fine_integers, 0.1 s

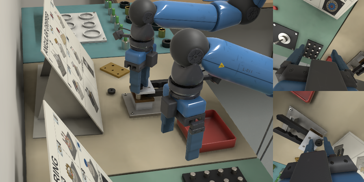R 540 -137 92, 0 0 -100, 70 72 0, 35. L 534 217 163, 0 0 -100, 24 -97 0, 94. Base. Camera 819 961 770, -20 -83 -52, -98 22 4
53976,-13665,9213,11795,29111,30,3517,53392,21676,16251,31154,3803,-36,9400,0,0,0

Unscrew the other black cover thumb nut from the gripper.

53990,-13663,9246,15899,27086,27,17,53394,21674,16248,31154,3803,-37,9400,-13,9,0
